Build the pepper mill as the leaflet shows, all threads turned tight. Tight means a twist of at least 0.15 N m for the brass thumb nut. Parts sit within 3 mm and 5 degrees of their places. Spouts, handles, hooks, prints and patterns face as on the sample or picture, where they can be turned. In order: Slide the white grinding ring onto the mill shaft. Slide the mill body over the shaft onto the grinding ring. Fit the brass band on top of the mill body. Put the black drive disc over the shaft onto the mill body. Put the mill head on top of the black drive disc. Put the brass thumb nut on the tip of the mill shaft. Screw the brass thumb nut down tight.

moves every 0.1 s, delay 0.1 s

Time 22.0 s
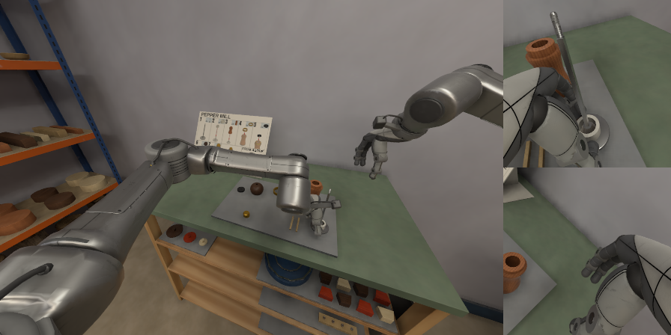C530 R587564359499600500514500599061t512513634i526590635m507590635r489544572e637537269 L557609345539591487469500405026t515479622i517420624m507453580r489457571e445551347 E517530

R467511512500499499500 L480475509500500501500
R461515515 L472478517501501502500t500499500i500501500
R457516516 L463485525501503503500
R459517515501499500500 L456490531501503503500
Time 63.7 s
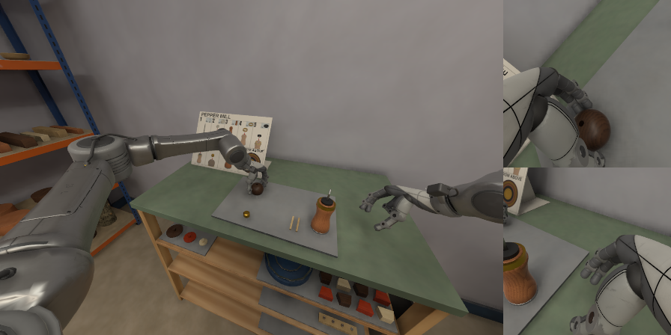C530 R588591336456589508517500599056t513515634i526587636m507586635r489544571e653557234 L507607392500600500433500426063t512489634i525409636m507409635r489457571e410546340 E517530

Lt501495500i500505500m500505500
Lt501496500i500505500m500505500
Lt500499500i500501500m500501500
Lt500494499i500503499m500504499r500500498
Lt501488498i500505499m500506498r500500497
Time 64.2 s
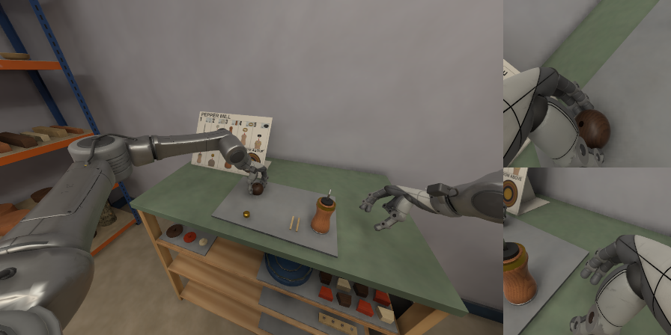C530 R588591336456589508517500599056t513515634i526587636m507586635r489544571e653557234 L507607392500600500433500426053t513485634i525416636m507415636r489457571e410546340 E517530

Lt501486498i500506499m500507498r500500497
Lt501485498i499507499m500508498r500500497
Lt501486499i499508500r500500497
Lt501486499r500500497
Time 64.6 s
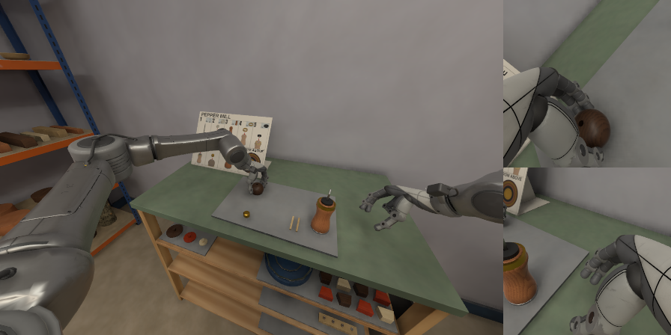C530 R588591336456589508517500599056t513515634i526587636m507586635r489544571e653557234 L507607392500600500433500426050t513483633i526417635m507416635r489457568e410546340 E517530

Lt501486498i499507499r500500497
Lt501485498r500499497
L499497499t501485498r500499497
L500489498t501485498
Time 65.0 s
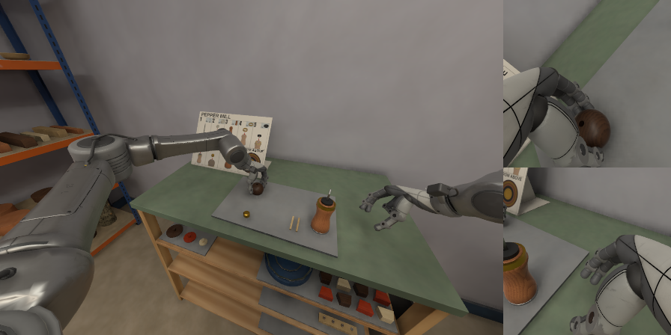C530 R588591336456589508517500599056t513515634i526587636m507586635r489544571e653557234 L507607392500600500433500426050t513483634i525417635m507417635r489456564e410546340 E517530

L504479495t501485498r500499498
L514472486t500485498
L524470476t500485498r500499499
L531469470t500485498r500498499
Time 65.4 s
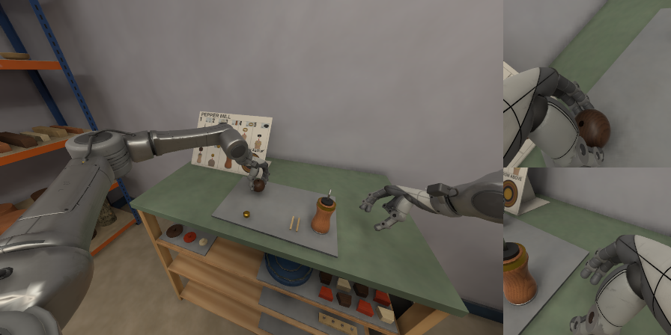C530 R588591336456589508517500599056t513515634i526587636m507586635r489544571e654557234 L509600389500600500433500426050t513483634i525417635m507416635r489455561e411543340 E517530

L533469468t500485498e525478505
L534469467t500485498
L533468467t500485498
L534468467t500485498
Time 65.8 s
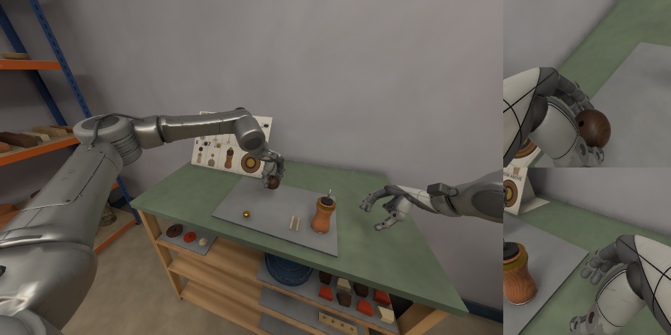C530 R588591336456589508517500599056t513515634i526587636m507586635r489544571e653556234 L522588377500600500433500426050t513483634i525417635m507416635r489453560e419534341 E517530

L533468468t500485498
L533469467t500485498
L533469467t500485498
L533469467t500485498
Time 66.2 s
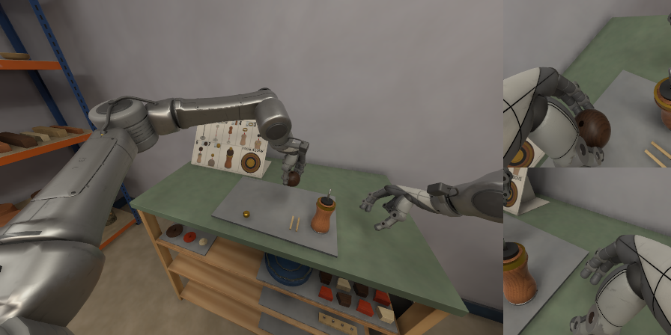C530 R588591336456589508517500599056t513515634i526587636m507586635r489544571e653556234 L536575364500600500433500426050t513483634i525417635m507416635r489453560e432525342 E517530

L533469467t500485498
L532473468t500485498
L530481470t500485498
L522497477t500485498
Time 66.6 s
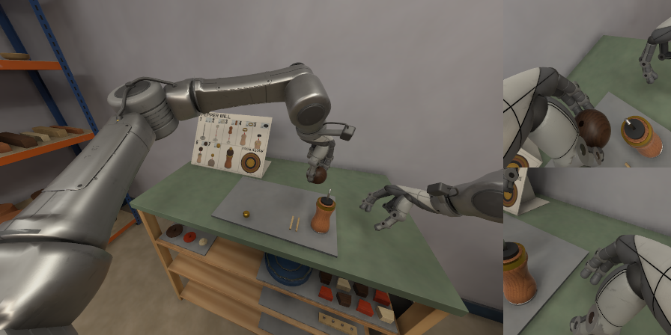C530 R588591336456589508517500599056t513515634i526587636m507586635r489544571e653556234 L550563351500600500433500426050t513483634i525417635m507416635r489453560e446517340 E517530

L513510486t500485498
L504511494t500485498m499508499
Lt500485498
Lt500485498i500507499
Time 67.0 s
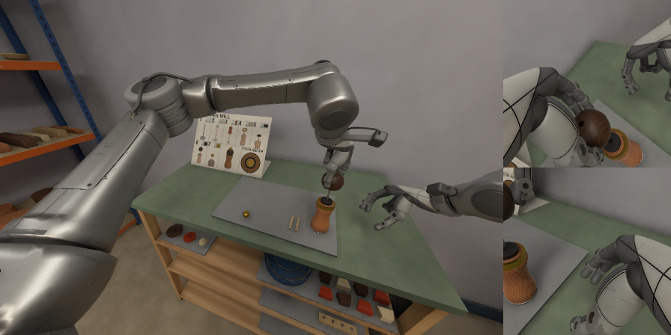C530 R588591336456589508517500599056t513515634i526587636m507586635r489544571e653557234 L557565344500600500433500426050t513483634i525417635m507417635r489453560e453516340 E517530

Lt500485498
L499500499t500485498
L498507500t500485498
L498516500t500485498
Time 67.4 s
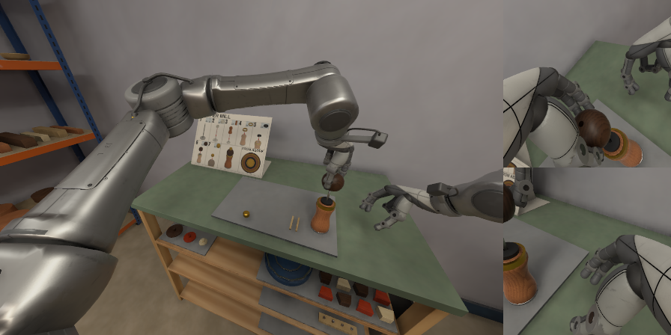C530 R588591336456589508517500599056t513515634i526587636m507586635r489544571e653557234 L557565344500600500433500426050t513483634i526417635m506417635r489453560e453516340 E517530

L498526500t500485498
L499531499t499485498
L498527499t499485498
L498518499t499485498m501507498
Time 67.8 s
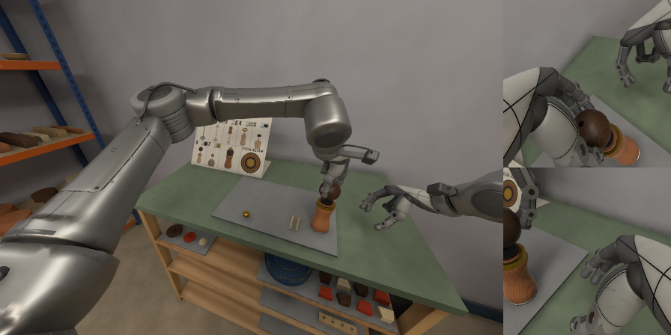C530 R588591336456589508517500599056t513515634i526587636m507586635r489544571e653557234 L557574344500600500433500426050t513483634i526417635m506417635r489453560e454521342 E517530

L498508499t499485498
Lt499485498i499507499
Lt499485498
Lt499485498
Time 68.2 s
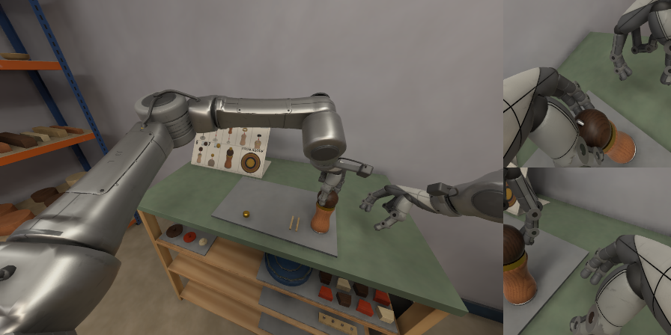C530 R588591336456589508517500599056t513515634i526587636m507586635r489544571e653556234 L557580344500600500433500426050t513483634i526417635m507417635r489453560e454523342 E517530

Lt499489499i499505500m500505499
Lt500496500i500502500m500502500
Lt500501500i500499500m500499500
hold
L499499500t500501500i500499500m500499500
Li500499500m500499500
L499499499t500503500i500497500m500497500
Lt499506500i500493500m500494500r500502503
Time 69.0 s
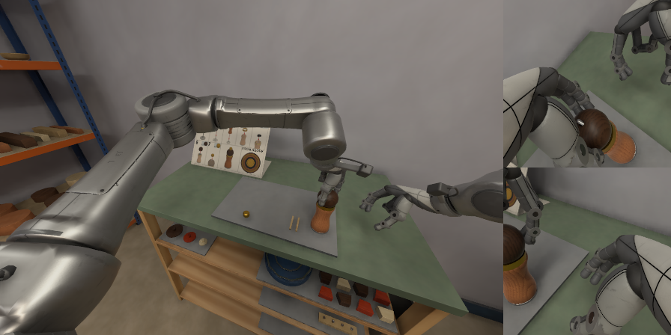C530 R588591336456589508517500599056t513515634i526587636m507586635r489544571e653557234 L557580344500600500433500426054t513485634i526415635m507415635r489453560e454523342 E517530

Lt499505500m500494500r500503507
Lt500502500r500503507
Li499499500r500501506
Lm499500500r500500504
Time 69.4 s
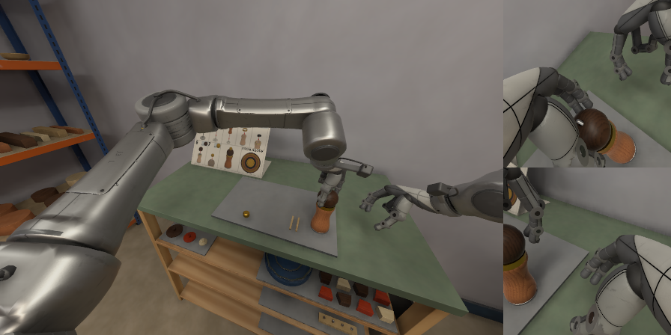C530 R588591336456589508517500599056t513515634i526587636m507586635r489544571e653556234 L557580344500600500433500426065t512490634i526409635m507409635r489456566e454523342 E517530

Lr500500503
hold
L499497499r500500501
L499489499
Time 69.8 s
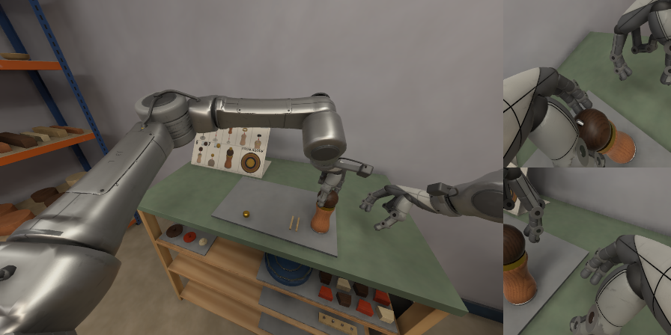C530 R588591336456589508517500599056t513515634i526587636m507586635r489544571e653556234 L557580344500600500433500426065t512490634i525409635m507408635r489456571e454523342 E517530

L497480500500499500500
L489476502500496500500
L479480503500493500500t500498500i500502500m500502500
L465492506500488500500t501495500i500505500m500505500
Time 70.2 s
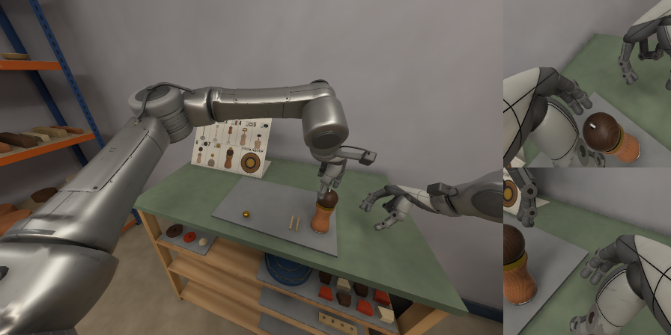C530 R588591336456589508517500599056t513515634i526587636m507586635r489544571e653556234 L554572345500600500436500423065t512490634i525409635m507409635r489456571e452520341 E517530

L454504508500484500500t501492500i500508500m500508500e469493497
L448510510500481500500t502490500i500510500m500510500
L447512509500481501500t502489500i500511500m500511500
L447512509500481501500t500499500i500501500m500501500
